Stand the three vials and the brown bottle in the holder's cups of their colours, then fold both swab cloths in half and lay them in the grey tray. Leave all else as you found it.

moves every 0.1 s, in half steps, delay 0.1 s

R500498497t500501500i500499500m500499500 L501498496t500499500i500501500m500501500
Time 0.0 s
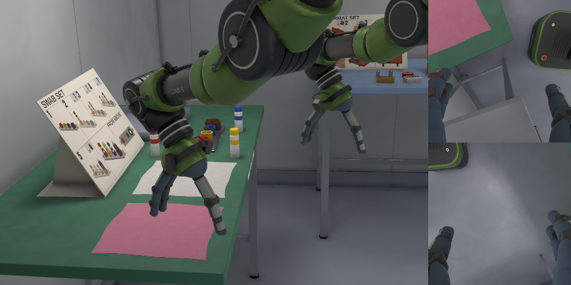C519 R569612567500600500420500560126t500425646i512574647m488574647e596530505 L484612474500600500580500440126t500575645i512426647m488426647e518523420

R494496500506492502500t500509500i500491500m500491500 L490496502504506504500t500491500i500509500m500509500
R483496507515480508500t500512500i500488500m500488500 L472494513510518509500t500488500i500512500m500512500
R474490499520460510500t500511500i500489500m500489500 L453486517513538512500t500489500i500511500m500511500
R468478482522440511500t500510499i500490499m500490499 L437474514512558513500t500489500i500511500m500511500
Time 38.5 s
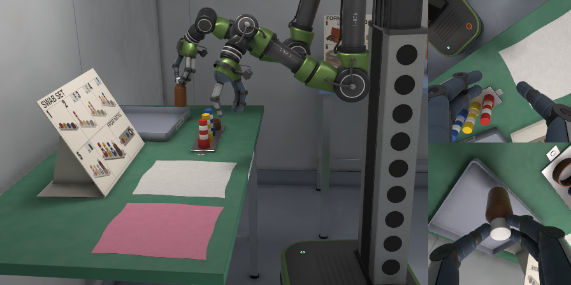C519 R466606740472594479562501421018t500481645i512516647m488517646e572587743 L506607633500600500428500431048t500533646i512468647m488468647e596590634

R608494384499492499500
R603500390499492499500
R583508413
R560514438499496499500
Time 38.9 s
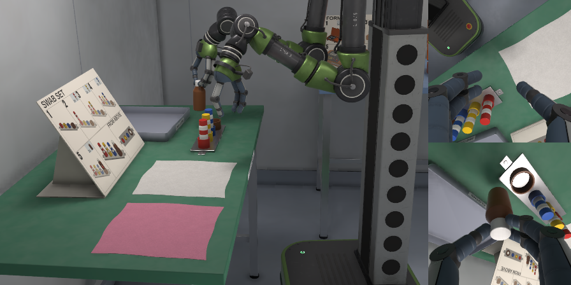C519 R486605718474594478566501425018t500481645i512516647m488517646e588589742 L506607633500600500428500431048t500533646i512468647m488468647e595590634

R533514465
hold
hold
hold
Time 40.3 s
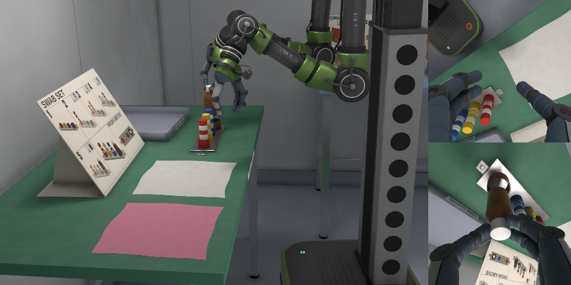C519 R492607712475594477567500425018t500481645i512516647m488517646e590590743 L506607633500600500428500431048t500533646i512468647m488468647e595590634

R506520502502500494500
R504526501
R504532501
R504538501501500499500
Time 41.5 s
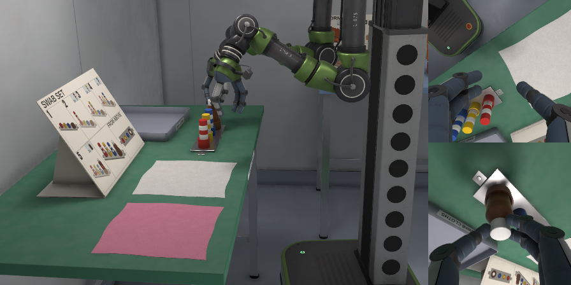C519 R493620712479595479567499425018t500481645i512516647m488517646e593590744 L506607633500600500428500431048t500533646i512468647m488468647e595590634

R501496501t500499500i500501500m500501500 L494496570
R501490501t500498500i500502500m500502500 L494496570
R503472500t500497500i500503500m500503500 L497496548
R503452500501500499500t500496500i500504500m500504500 L499498526
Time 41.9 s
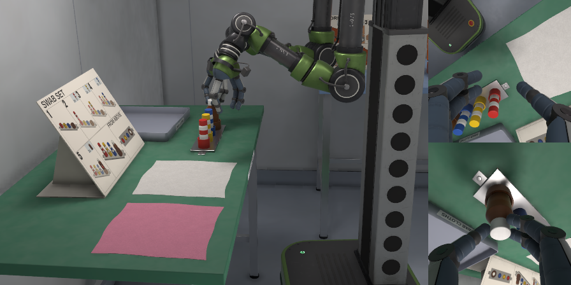C519 R493619712479595479566499425023t500478645i512518647m488519647e592590744 L505606644500600500428500431048t500533646i512468647m488468647e591590635

R507436507515498486500t500488500i500514500m500512500
R514432515528496474500t500490500 L503500500
R517444517535494467500i500509499
R517464517532494467500
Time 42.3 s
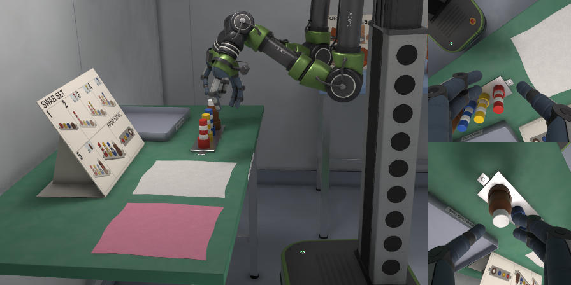C519 R494609714487598488567500426044t500468645i512530647m488530647e583589740 L505606645500600500428500431048t500533646i512468647m488468647e591590635

R513482512523496477500
Rm500501500
hold
hold
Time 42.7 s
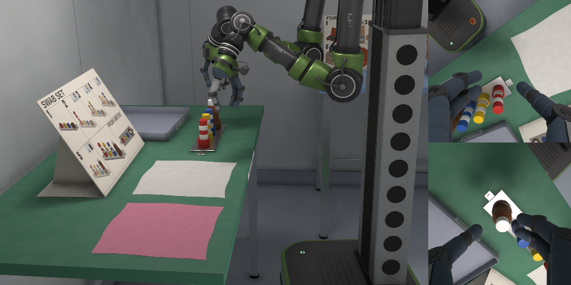C519 R496606716500600500569501428047t500467645i512532646m488532647e579588737 L505606645500600500428500431048t500533646i512468647m488468647e591590635

hold
hold
B500503500
B501508500
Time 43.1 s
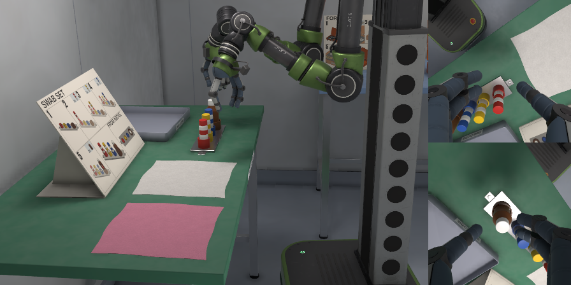C519 R496606716500600501569501428048t500467645i512532646m488532647e579588737 L505606645500600500428500431048t500533646i512468647m488468647e591590634

B502515500
B503522500
R500498494500500500500 B504528500
B504533501
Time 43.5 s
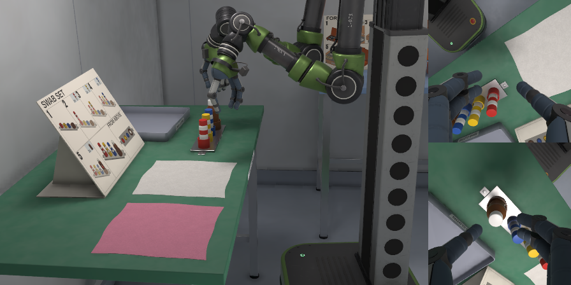C519 R495606708500600500569500428048t500467645i512532646m488532647e577588728 L504606637500600500428500431048t500533646i512468647m488468647e590590626

B505538501
B506544501
B507549500
B507553500
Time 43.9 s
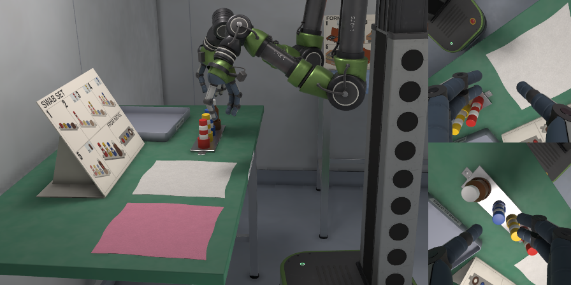C519 R492606690500600500569500428048t500467645i512532646m488532647e574588710 L501606619500600500428500431048t500533646i512468647m488468647e587590608

B507557501
B507561501
B508564501
B509567501
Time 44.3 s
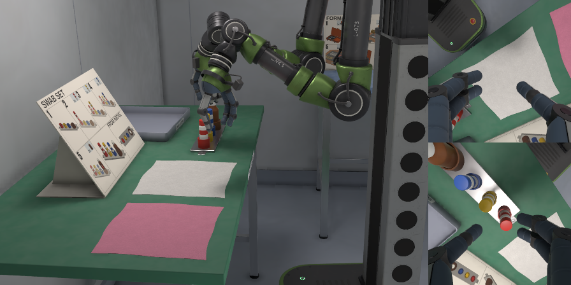C519 R489606667500600500569500428048t500467645i512532646m488532647e571588691 L498606596500600500428500431048t500533646i512468647m488468647e585590589

B509569501
R501500499 B509571501
B509573501
B510574501
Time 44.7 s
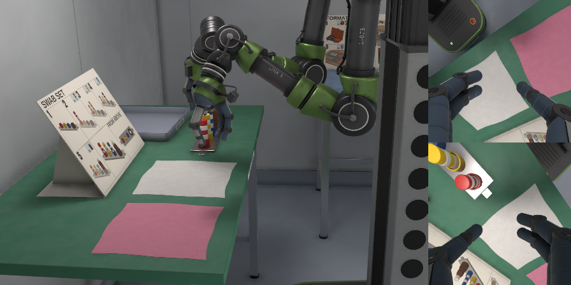C519 R484606633500600500570500428048t500467645i512532646m488532647e566588654 L493606562500600500428500430048t500533646i512468647m488468647e579590552

B510573501
B510572501
B509572501
B509571501
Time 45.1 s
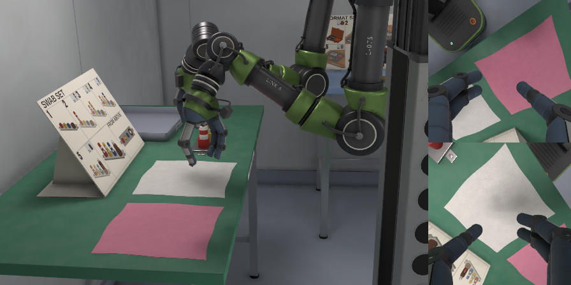C519 R480606605500600500570500428048t500467645i512532646m488532647e562588631 L489606535500600500429500430048t500533646i512468647m488468647e576590529

B509568501
B509565501
B508563501
B507560500
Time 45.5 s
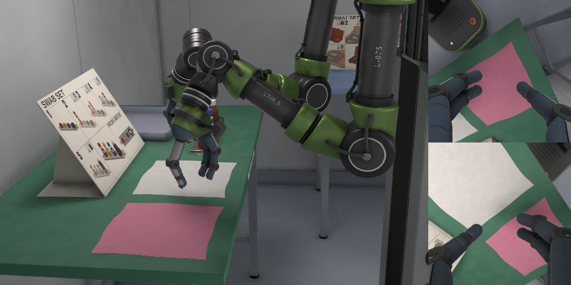C519 R475606573500600500570500429048t500467645i512532646m488532647e557588595 L485606502500600500429500430048t500533646i512468647m488468647e571590493

B507555500
B507551501
B506546501
B505541501
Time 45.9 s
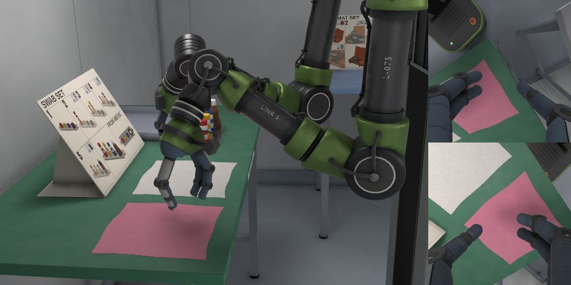C519 R472606550500600500570500429048t500467645i512532646m488532647e554588573 L482606480500600500429500430048t500533646i512468647m488468647e568590471

B505536500
B504531500
B503525500
B502518501
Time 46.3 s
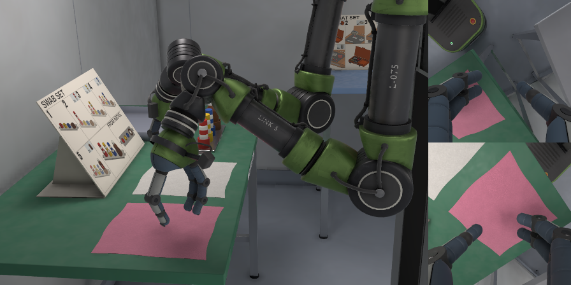C519 R470606538500600500570500429048t500467645i512532646m488532647e552588562 L480606467500600500429500430048t500533646i512468647m488468647e567590460

B502512500
hold
hold
hold
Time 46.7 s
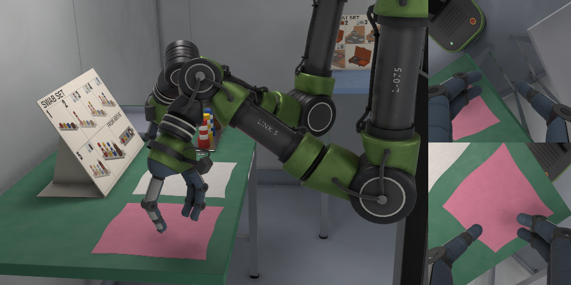C519 R470606534500600500570500429048t500467645i512532646m488532647e552588556 L479606463500600500429500430048t500533646i512468647m488468647e566590454

hold
hold
hold
R503514511504488504500 L494510519497514503500
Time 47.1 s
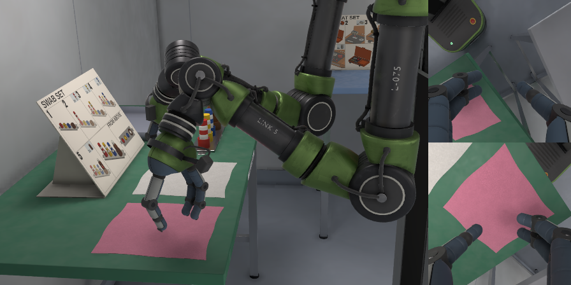C519 R470606535500600500570500429048t500467645i512532646m488532647e552588556 L480606464500600500429500430048t500533646i512468647m488468647e566590454

R506532529508474509500 L486522546495528506500
R512556553512456516500 L475540582492550512500
R517572568514444520500 L468552608490566518500
R517582577514436526500 L463560623490578520500
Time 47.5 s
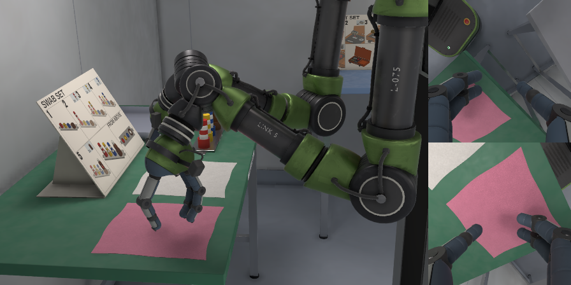C519 R471614542492600506583510446048t500467645i512532646m488532647e564590563 L475612475494600496414493449048t500533646i512468647m488468647e567590454

R517582577512434529500 L461564628493582523500
R515570564509442526500 L458564629497582524500
R513552549506456521500 L459564621500578524500
R507530528502474513500 L466552601503566521500
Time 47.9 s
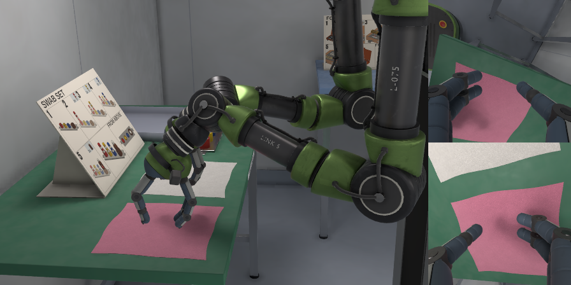C519 R473626552477597506594523475048t500467645i512532646m488532647e581589569 L469622494482598497402481489048t500533646i512468647m488468647e568590453

R504514514 L475540577504550517500
L486522546503530511500
hold
hold
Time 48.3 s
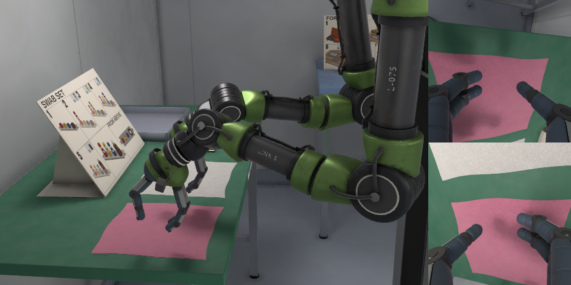C519 R473628555473596505595527483048t500467645i512532646m488532647e588587569 L464628507473596505405473516048t500533646i512468647m488468647e567590454

hold
hold
R501516499 L501516499500502500500
R503534497501502501500 L501534496500504500500
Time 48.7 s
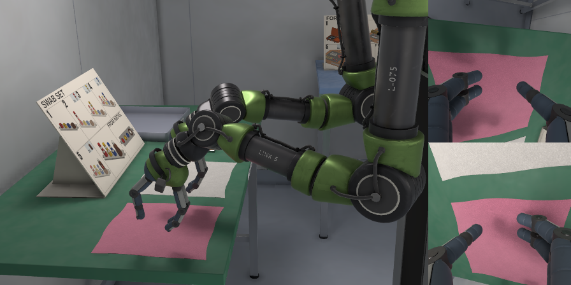C519 R473629555473596505595527483048t500467645i512532646m488532647e588587569 L464629507473596505405472517048t500533646i512468647m488468647e568590453

R503548497 L502548494
R505548497501504501500 L505550494500504500500
R504546498 L505548494
R504542498 L505544497
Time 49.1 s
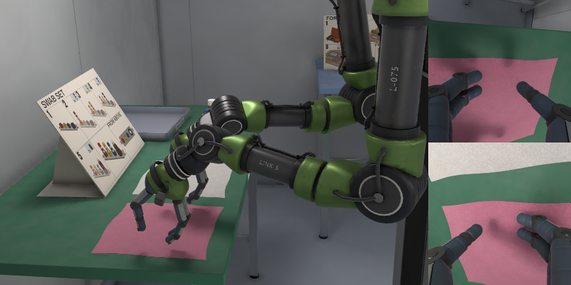C519 R473637554473596506594528482048t500467645i512532646m488532647e588587570 L465637506473596506406473519048t500533646i512468647m488468647e569590453

R503532500 L501532499
R500520500 L503520500
hold
Li500501500
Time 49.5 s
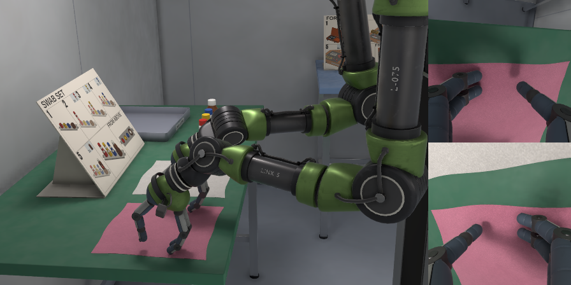C519 R473641554473596506594528481048t500467645i512532646m488532646e588587570 L465641506473596506406473519048t500533646i512468647m488468647e569590453

L500502500
R500504500
Ri500501501 Li500499500
hold
R492502503499500501500m500501501 L490502502m500499500
R482502505 L482502503
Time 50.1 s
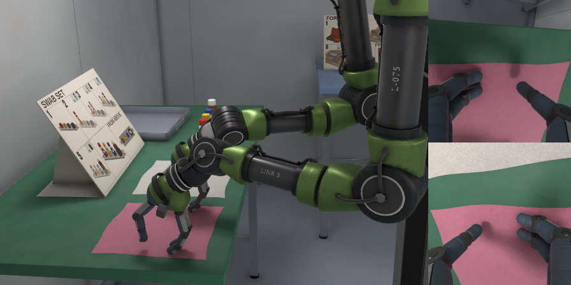C519 R473641554473596506594528482048t500467645i512532646m488532646e588587570 L465641506473596506406473519048t500533646i512468646m488468647e568590453

R473502506 L475502504m500499500
R471504506i500499501 L471502506m500501500
R468504506i500498501 L468502506
R471506506i500496501m500499500 L471504506m500503500
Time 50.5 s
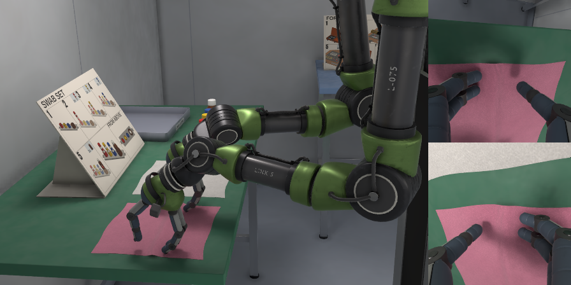C519 R469641555473596505594527481051t500467645i512537647m488533647e584588568 L461641507474596506406473519049t500533646i512467646m488465646e565590455

R476506506i500493500 L478502504m500504500
R486508504500500497500i500491500 L485504502499500499500
R488510505496500475500i500490500 L487506502493498475500m500505501
R486512504491500452500i500491500 L487508502489500453500
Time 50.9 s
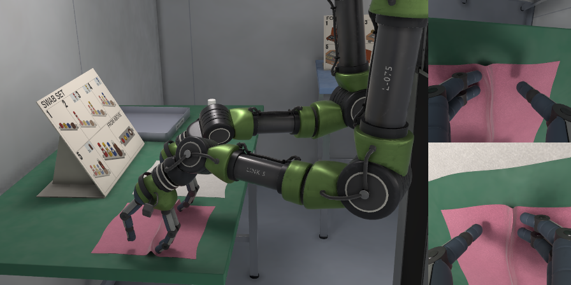C519 R467641556478597505595523481049t500467645i512534647m488532647e580589567 L458642507477597505405477519049t500533646i512468646m488466646e561590457

R486508504490500457500i500492500 L487506502490500454500
R492504501494498473500 Lm500504500
Ri500501499 Lm500501500
Ri500503499m500498499 L506496500m500501499
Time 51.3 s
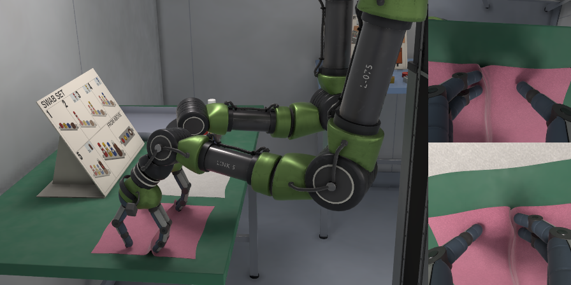C519 R465643556497600501598503481046t500467645i512528647m488533647e569590565 L456643507498600500402498520047t500533646i512468646m488469647e551588462

Lm500499499
Ri500503500
hold
Rm500501500 L497500500
